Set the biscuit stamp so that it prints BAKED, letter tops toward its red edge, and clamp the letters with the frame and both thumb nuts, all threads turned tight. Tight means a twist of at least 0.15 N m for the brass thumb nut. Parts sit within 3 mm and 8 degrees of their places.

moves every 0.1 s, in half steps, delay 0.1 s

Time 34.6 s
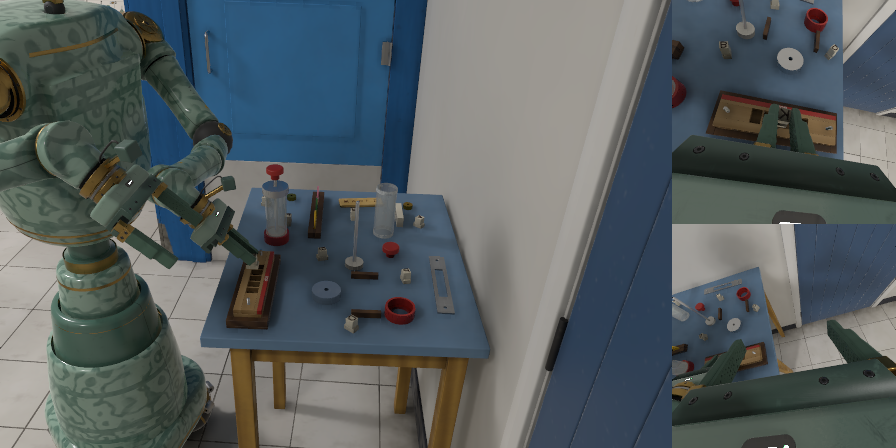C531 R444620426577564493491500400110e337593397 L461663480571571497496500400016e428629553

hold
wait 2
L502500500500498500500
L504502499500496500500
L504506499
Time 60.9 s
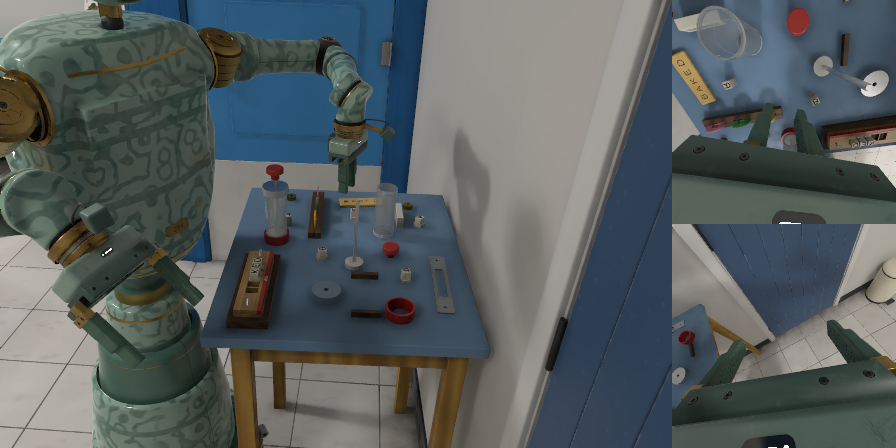C531 R450620376572564473464500407110e340593377 L510646531499600499466499406030e493589601

L595494566500412498500
L595504562500412498500
L596520554502414500500
L594540542502418500500
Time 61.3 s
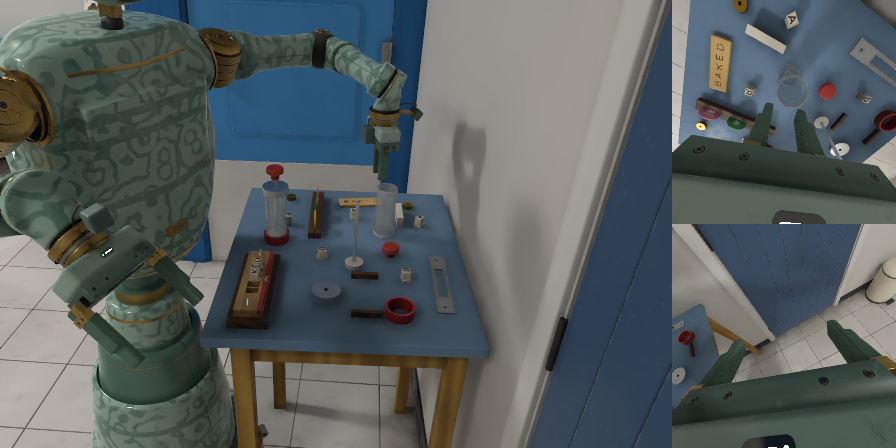C531 R450620376572564473464500407110e340593377 L530644544500600499529499404030e490586605

L587562527502434498500
L580580518502454498500
L565588508500476498500
L550592504
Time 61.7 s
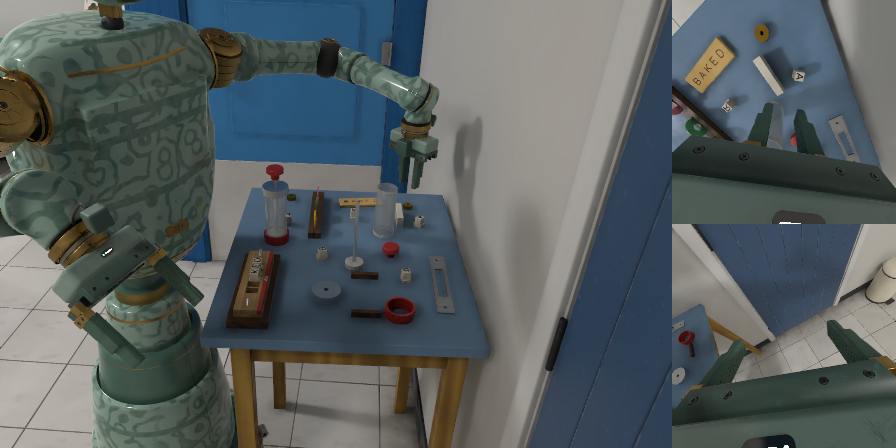C531 R450620376572564473464500407110e340593377 L548655551499600499571500429030e495591598

L532578500
L516556500
L504532499
L498514498
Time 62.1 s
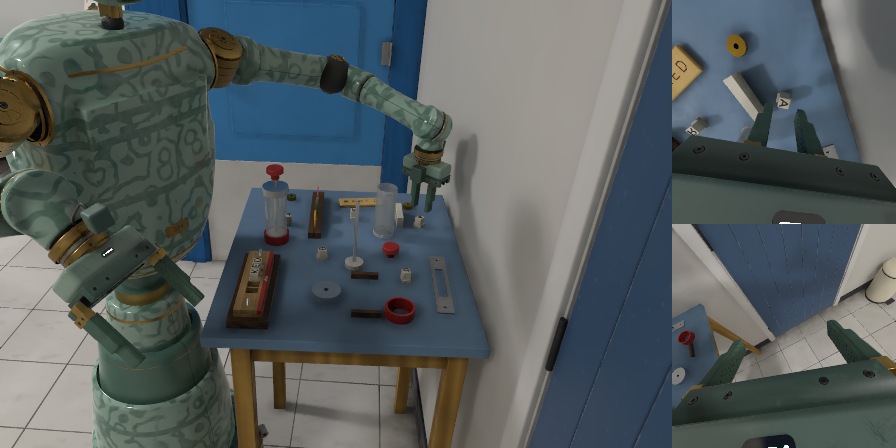C531 R450620376572564473464500407110e340593377 L556672552499600499574500433030e498599591

hold
hold
hold
hold
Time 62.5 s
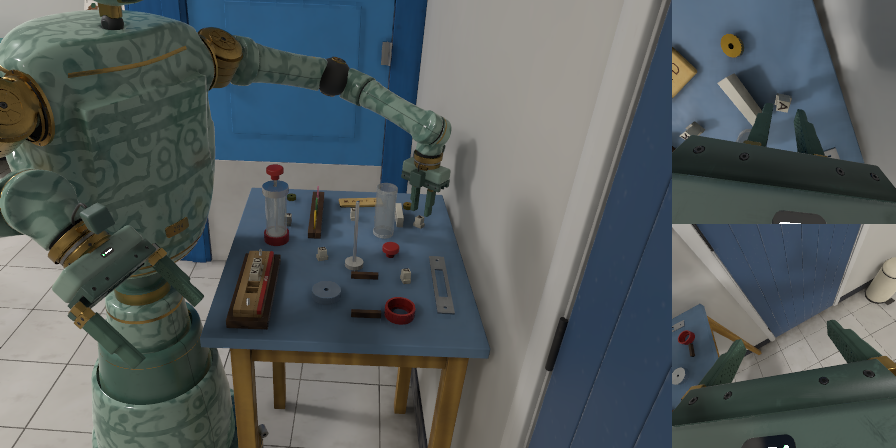C531 R450620376572564473464500407110e340593377 L556673551500600499573499432030e498599591

L500512500500498500500
L500524502
L498530502
L498528502
L498520500
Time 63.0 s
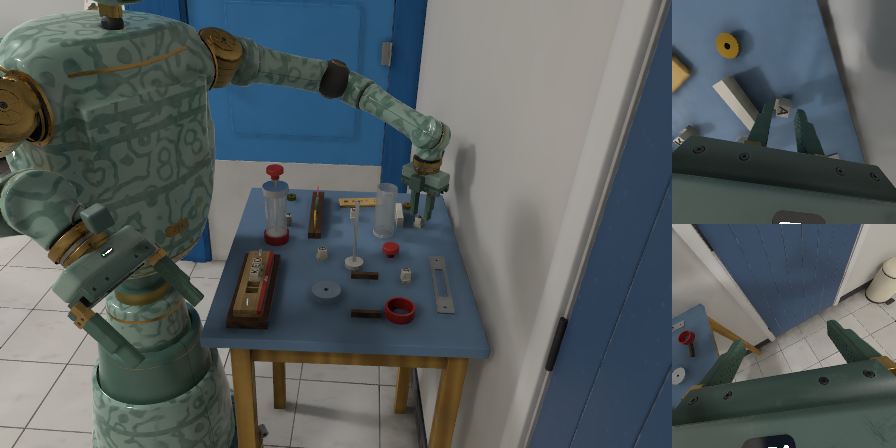C531 R450620376572564473464500407110e340593377 L556677551500600499574500433030e498601590

L500510500
L500504500
hold
hold
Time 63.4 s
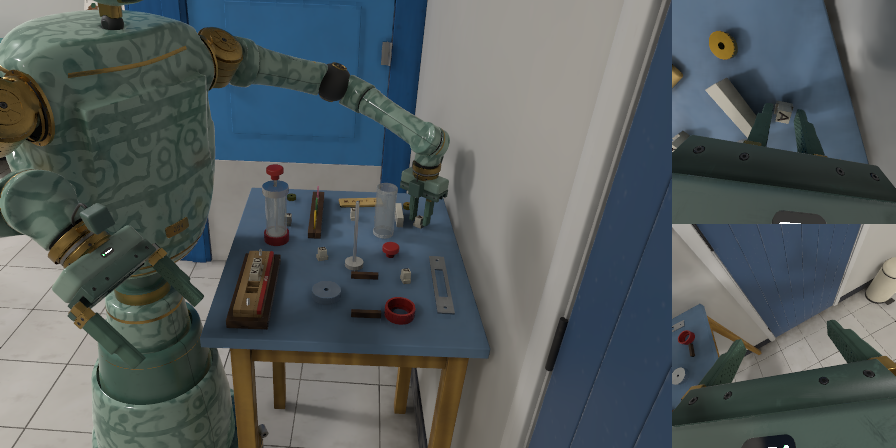C531 R450620376572564473464500407110e340593377 L556680551500600499574500433030e498603589

hold
L500498500500500500470
hold
hold
hold
